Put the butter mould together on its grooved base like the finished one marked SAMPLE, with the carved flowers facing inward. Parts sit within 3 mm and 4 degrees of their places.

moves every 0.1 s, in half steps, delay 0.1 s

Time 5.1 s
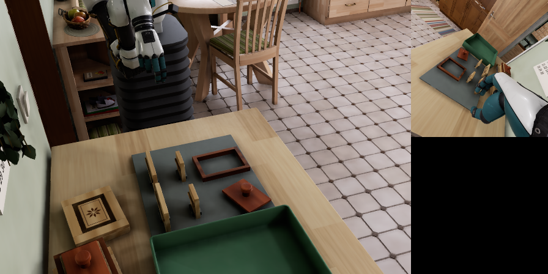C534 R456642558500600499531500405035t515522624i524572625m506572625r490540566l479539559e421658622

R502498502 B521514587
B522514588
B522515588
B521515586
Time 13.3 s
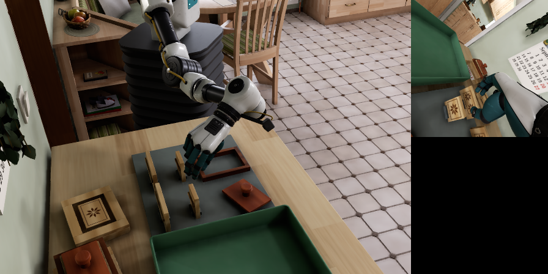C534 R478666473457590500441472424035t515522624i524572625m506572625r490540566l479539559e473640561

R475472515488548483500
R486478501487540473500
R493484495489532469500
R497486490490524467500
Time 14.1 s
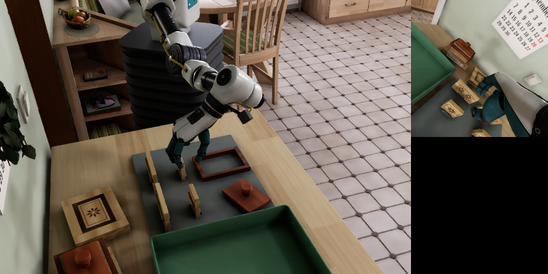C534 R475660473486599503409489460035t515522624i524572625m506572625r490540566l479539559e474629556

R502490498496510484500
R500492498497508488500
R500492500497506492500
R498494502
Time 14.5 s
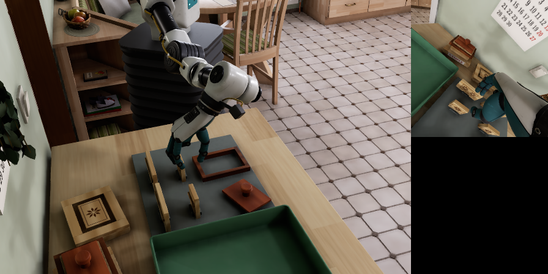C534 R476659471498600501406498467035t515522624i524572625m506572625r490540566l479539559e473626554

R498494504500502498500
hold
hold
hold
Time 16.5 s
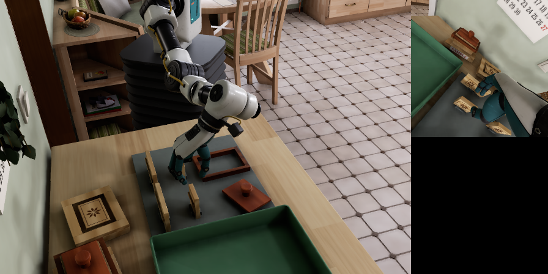C534 R476671471500600500405500469035t515522624i524572625m506572625r490540566l479539559e472641553

hold
hold
R498516504
R498536504
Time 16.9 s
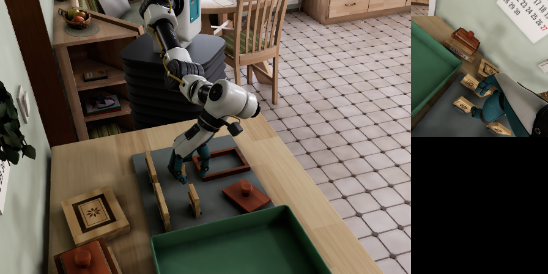C534 R476671471500600500405500469035t515522624i524572625m506572625r490540566l479539559e472641553

R499558506
R500566504500498498500
R500558504
R498540504
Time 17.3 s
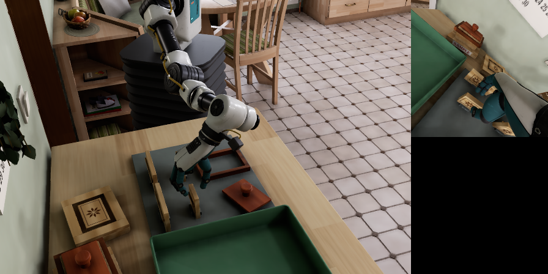C534 R476684471500600501405500468035t515522624i524572625m506572625r490540566l479539559e471645555

R498516504498500500500
R497504506
hold
hold
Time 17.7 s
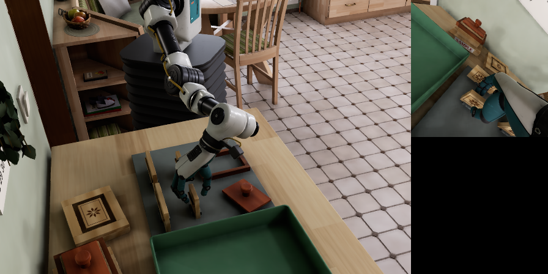C534 R476687471500600500405500468035t515522624i524572625m506572625r490540566l479539559e471646555

hold
Rt500504501i499498501m499497501
Rt500510499i499495499m499495499
R498496504t501510499i499495499
Rt501511498i500495499m499495498
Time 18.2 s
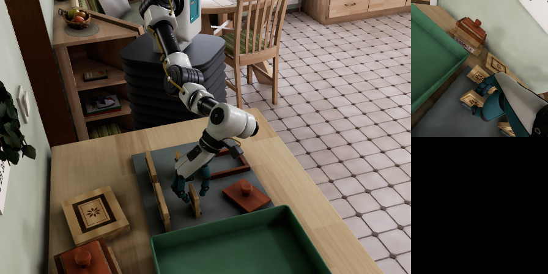C534 R476687471500600500405500468026t515528624i523568625m505569625r490540566l479539559e471646555

Rt502510498i500495499m499495498
Rt501509498i500495499m499495498
Rt501509498i499495499m500495498
Rt501508498i499495499m500495498
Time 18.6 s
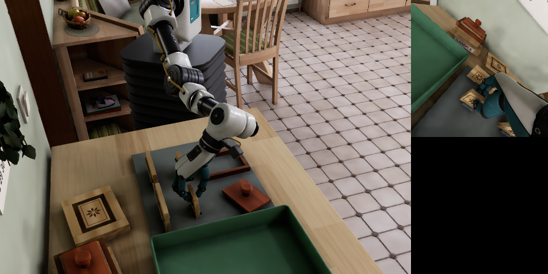C534 R476687471500600500405500468010t517539622i523563624m504563623r490540566l479539559e471646555

Rt501510497i499495498m500495498
Rt500511496
hold
hold
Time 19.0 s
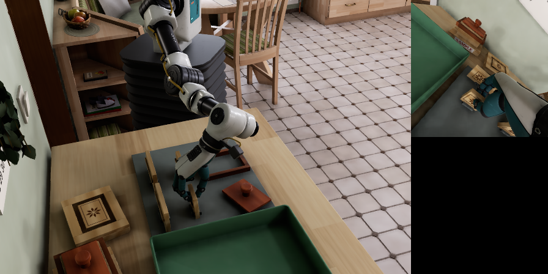C534 R476687471500600500405500468008t517540622i522563624m504562622r490540566l479539559e471646555

R498478504
R502462504500496500500
R519452506500478500500
R539458510500458500500
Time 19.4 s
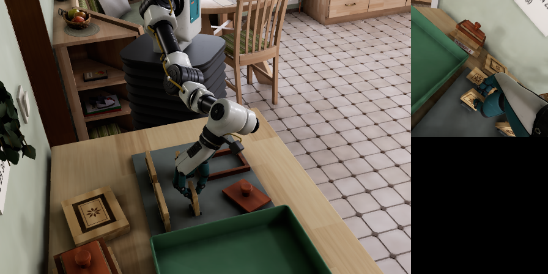C534 R477683471500600500406500466008t517540622i522563624m504562622r490540566l479539559e471646555

R557464510500440500500
R568468511500430500500
R572468510500424498500
R574470510500422498500
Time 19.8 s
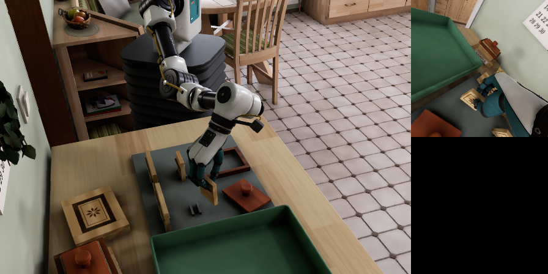C534 R489677472500600500427500431008t517540622i522563624m504562622r490540566l479539559e467650556

R571468508498424498500
R574470510498424498500
R572468510498424498500
R572468510498424498500
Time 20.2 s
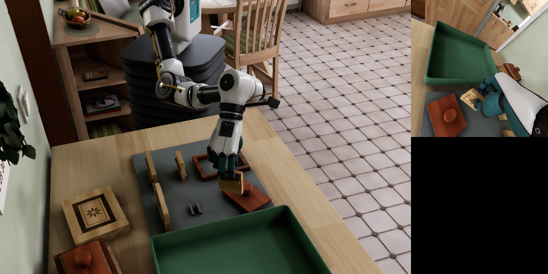C534 R503672473500600499472500404008t517540622i522563624m504562622r490540566l479539559e464653557

R571468508498426496500
R571468508498426496500
R561472508498434496500
R551476509498444496500
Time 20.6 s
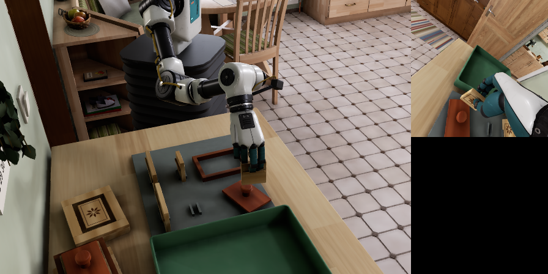C534 R519666475502600498527498404008t517540622i522563624m504562622r490540566l479539559e464651556

R535482506498460496500
R523484506498474498500
R510490503
R504494504500496498500
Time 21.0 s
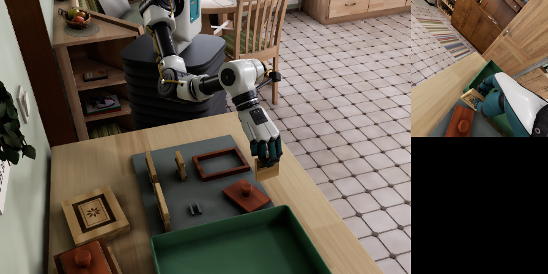C534 R524664475503600498546497411008t517540622i522563624m504562622r490540566l479539559e466649555

hold
hold
R498494502500500500500
hold
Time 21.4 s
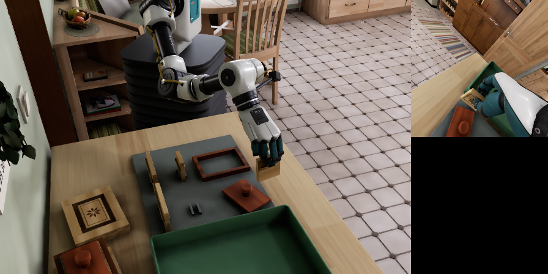C534 R525664475504600498546496411008t517540622i522563624m504562622r490540566l479539559e466649555

hold
R498496504 B500499497
B499498487
B497496472
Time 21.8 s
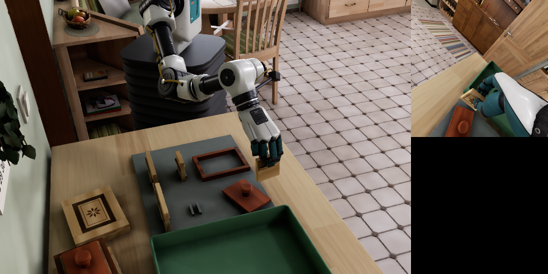C534 R522664474504600498545497411008t517540622i522563624m504562622r490540566l479539559e464649555

B495493458
B493491446
B492489435
B492488427
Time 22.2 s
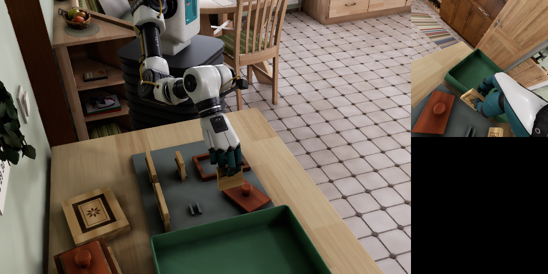C534 R494664466503600498534497406008t517540622i522563624m504562622r490540566l479539559e450649554

B492488424
B491488423
B491488425
B492489431
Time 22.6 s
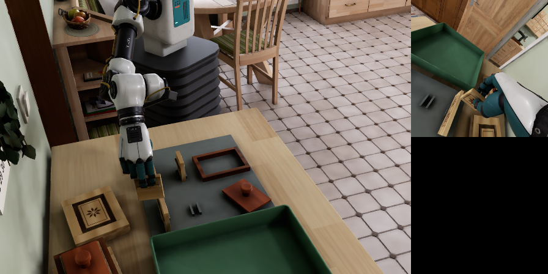C534 R444664461503600497513497401008t517540622i522563624m504562622r490540566l479539559e420649556

B493490439
B494492451
B496494464
B498496478
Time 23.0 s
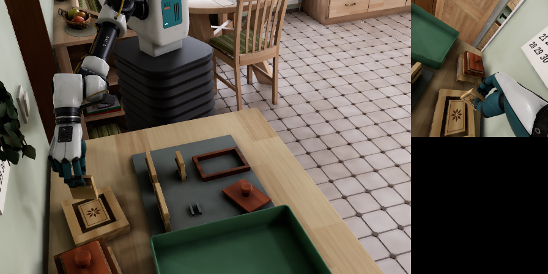C534 R405664465503600497496497400008t517540622i522563624m504562622r490540566l479539559e396649563

hold
hold
hold
hold
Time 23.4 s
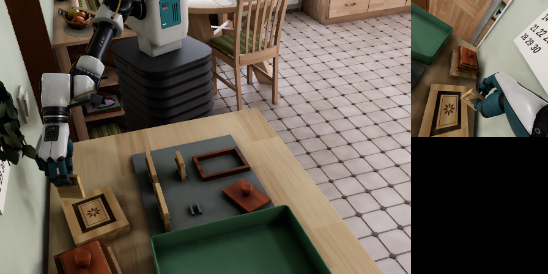C534 R400664466502600496494497400008t517540622i522563624m504562622r490540566l479539559e391649565

hold
hold
R508502499500490502500
R519510494502480502500
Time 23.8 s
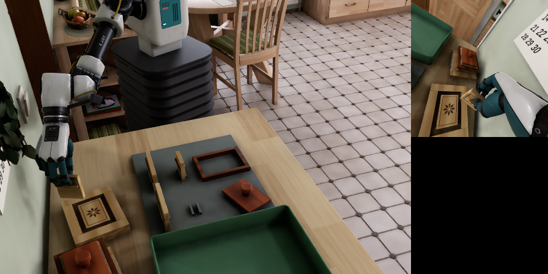C534 R399664466502600496494497400008t517540622i522563624m504562622r490540566l479539559e391649565

R531520489502466502500
R538528484500456504500
R542534481498448504500
R544534481498446502500
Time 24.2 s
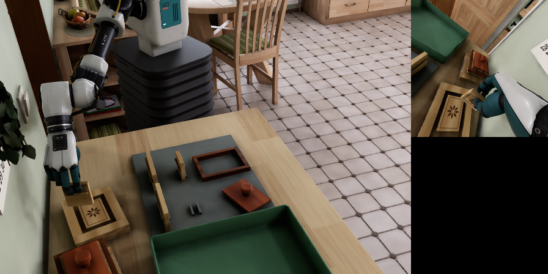C534 R407670462500600498523498403008t517540622i522563624m504562622r490540566l479539559e397647562

R540532484496452500500
R533526486494462501500
R521526494494474501500
R512522499496484500500
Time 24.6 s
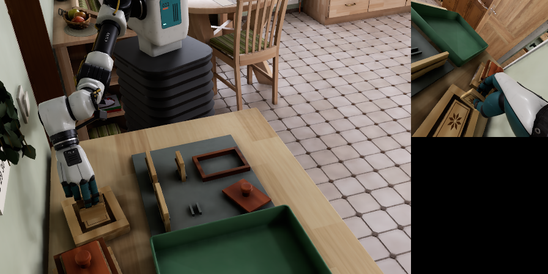C534 R413676459501600496547497412008t517540622i522563624m504562622r490540566l479539559e402643560

R504514504
R502502504
hold
hold
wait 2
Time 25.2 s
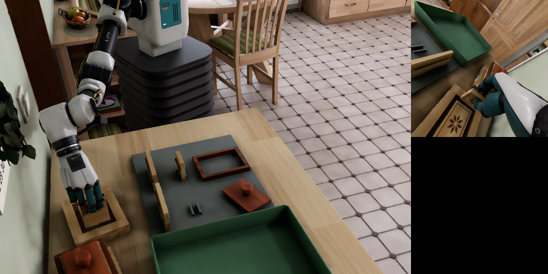C534 R414679458501600495551496414008t517540622i522563624m504562622r490540566l479539559e403643559

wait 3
R498494504
hold
hold
R500496504
hold
hold
R503498506
R503502506502498500500
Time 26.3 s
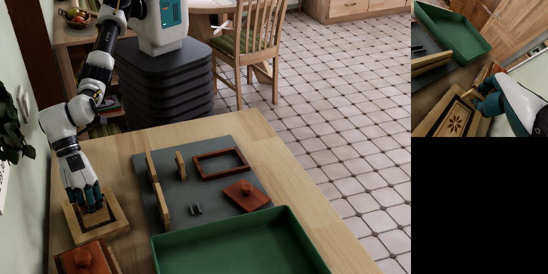C534 R413679458501600495551496414008t517540622i522563624m504562622r490540566l479539559e403642559

R503506506
R503506506
R501508506
R501508506
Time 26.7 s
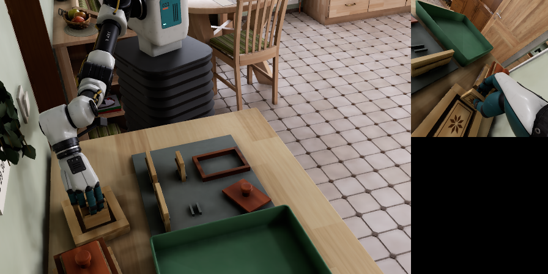C534 R414680458501600496552496415008t517540622i522563624m504562622r490540566l479539559e404642559

R501508506
R501510506
R500510504
R500510504
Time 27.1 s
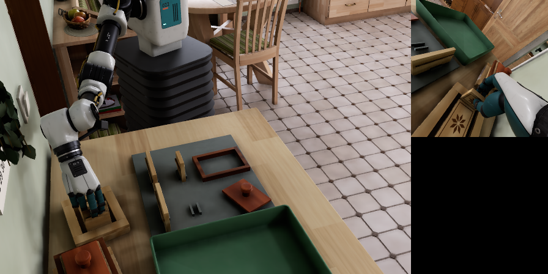C534 R414683458501600496552496415008t517540622i522563624m504562622r490540566l479539559e404643559

hold
hold
hold
Rt500505498i500497499m500498499
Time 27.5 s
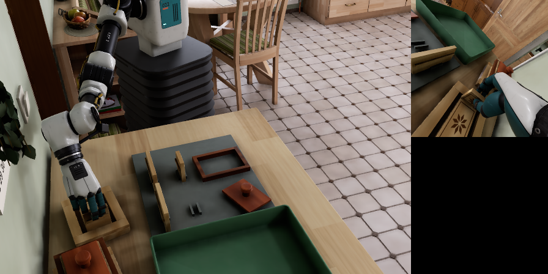C534 R414685458501600496552496415008t517540622i522563624m504562622r490540566l479539559e404643559

Rt501500500i500499500m500499500
Rt500498500i500502500m500502500
R500494504t500496500i500504500m500504500
R501480506t499488501i500509501m500509501
R501462508t499485501i501509501m501509502
R510450519500490502500t499488502i501504501m502505502
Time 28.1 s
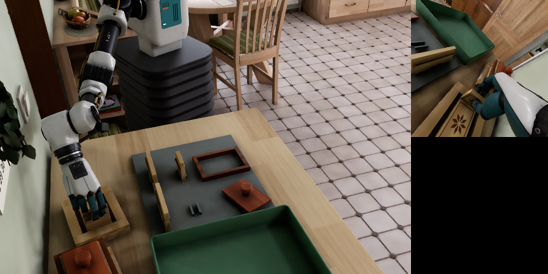C534 R414682458501600496552496415026t516530623i522571625m504570624r490540566l479539559e404643559

R528450533500478502500t499493501
R553462559498460500500t499497501m502500501
R571478579498446500500
R582490592498436500500
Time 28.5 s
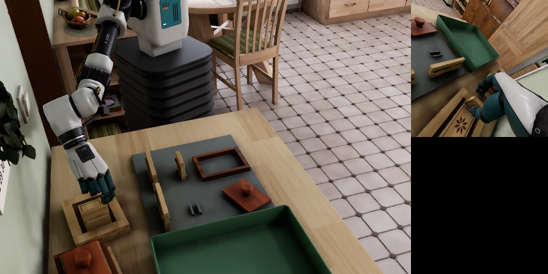C534 R421675465500600495566496425034t515523624i523572625m506572625r490540566l479539559e401646561

R586492591496434500500
R588492593494434501500
R586494593490434501500
R586496593488434501500
